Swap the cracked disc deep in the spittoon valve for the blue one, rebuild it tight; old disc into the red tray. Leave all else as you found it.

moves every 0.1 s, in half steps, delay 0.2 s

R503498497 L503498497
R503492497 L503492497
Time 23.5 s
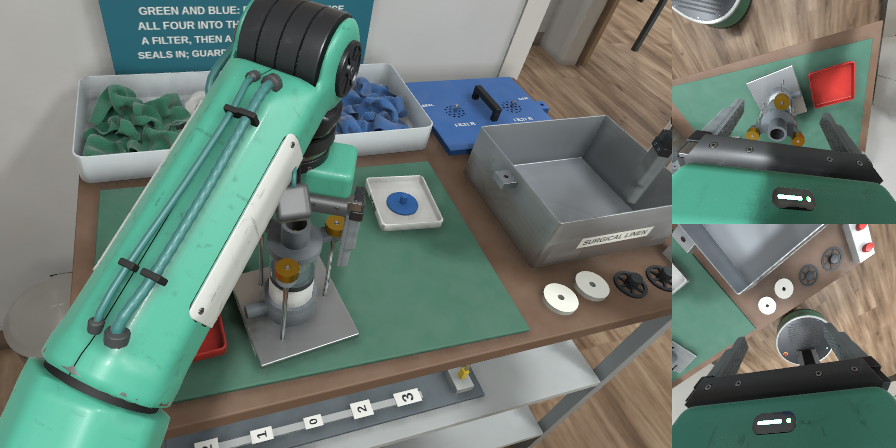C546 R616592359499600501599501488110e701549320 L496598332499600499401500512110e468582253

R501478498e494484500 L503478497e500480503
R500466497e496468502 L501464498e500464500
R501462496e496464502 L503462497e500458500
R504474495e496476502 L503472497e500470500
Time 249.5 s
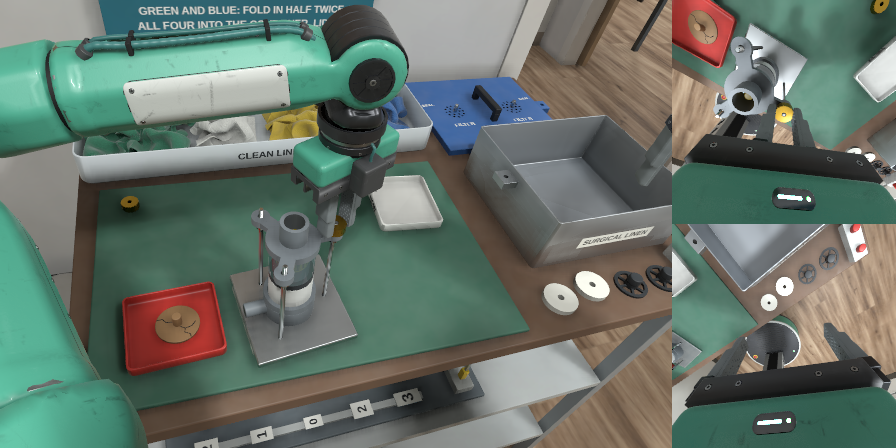C546 R616585359500600501599500487110e683550296 L511607351500600500581500558023e422564327

L500500497501546498500
L500500497501546498500
L500500497500546500500e502498501
L500498497500496500500
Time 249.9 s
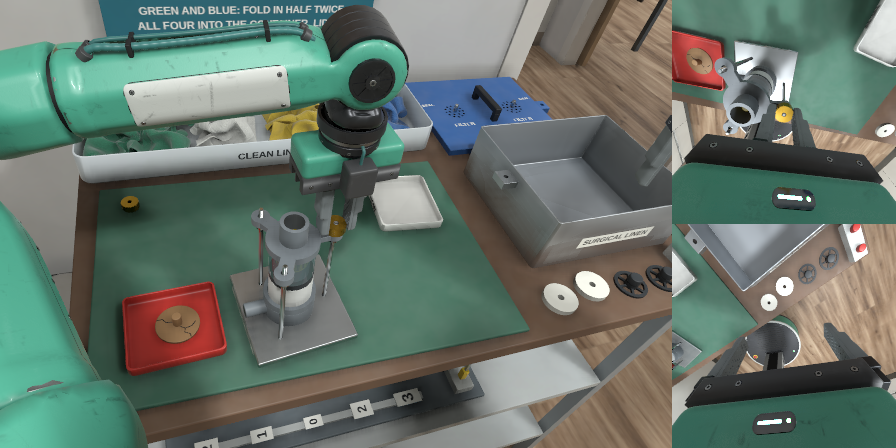C546 R616585359500600501599500487110e683550296 L511607351500600500597500524023e422566327

hold
hold
hold
hold
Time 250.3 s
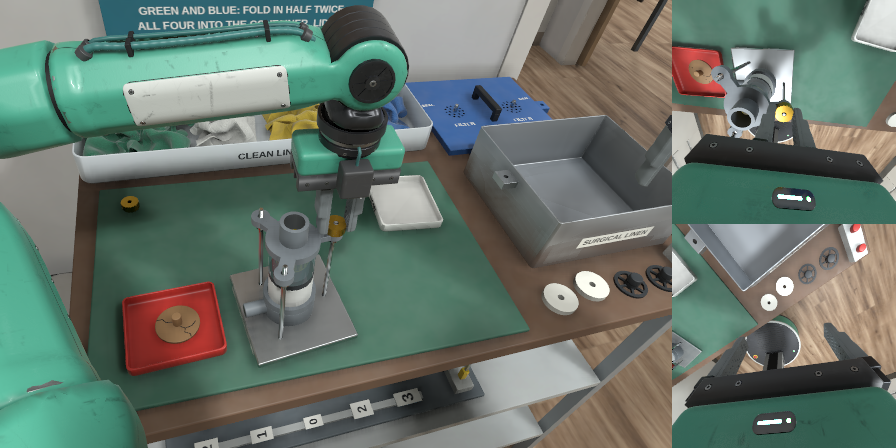C546 R616585359500600501599500487110e683550296 L511607351500600500597500524023e422565327

L498498499500498500512
hold
hold
hold
L501498498500498500500
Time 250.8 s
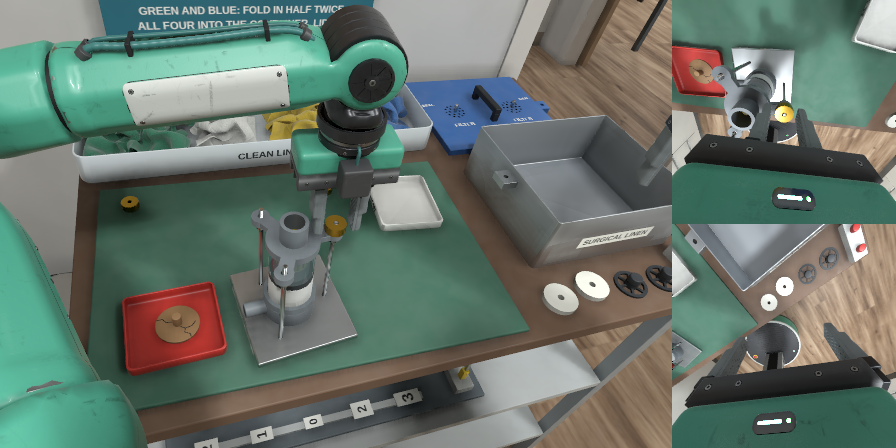C546 R616585359500600501599500487110e683550296 L511607351500600500597500525035e421565327

L502482504500490500500
L501466511500482500500
L498468530500466500500
L498484551500448500500
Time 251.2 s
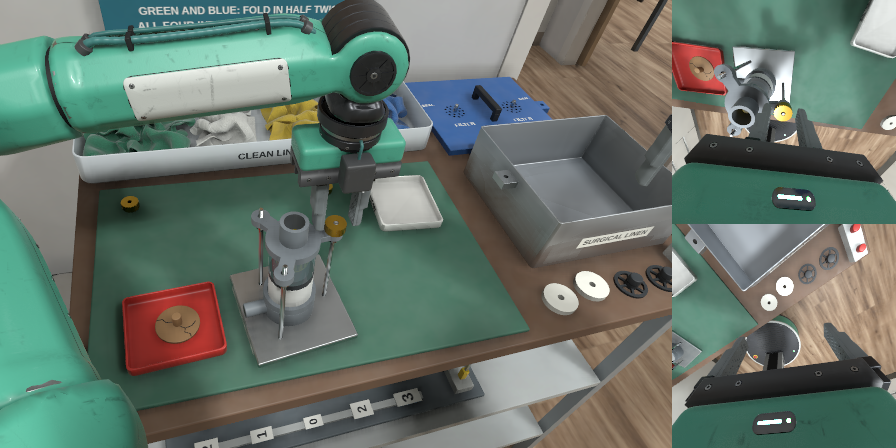C546 R616585359500600501599500487110e683550296 L511603353500600500594500534035e422563327

L499506571500432500500
L498524585500420500500
L497536590500414500500
L498542591500408500500
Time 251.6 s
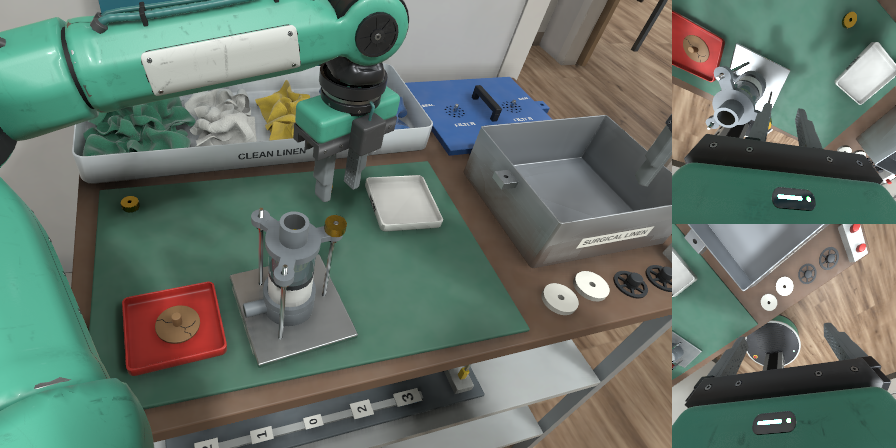C546 R616585359500600501599500487110e683550296 L511605370500600499563500578035e426564330

L499548589500408500500e533516523
L498552588502410501500e537512524
L498554585502408501500
L497558582500408500500
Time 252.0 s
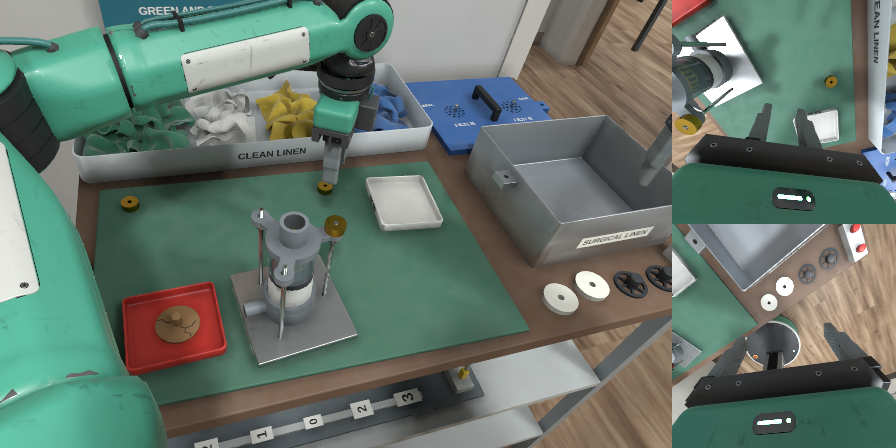C546 R616585359500600501599500487110e683550296 L511615387500600499507501600035e433567335

L499564578500410500500
L498570570502412501500
L498568551502422501500e538530517
L499558531501438498500e525524511
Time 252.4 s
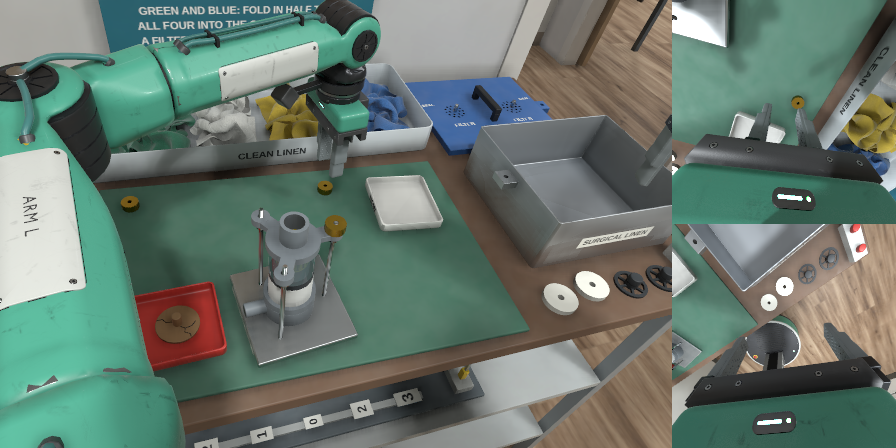C546 R616585359500600501599500487110e683550296 L510629405500600499442501581035e442574340

L500536516503464500500
L499512504502486501500
hold
hold
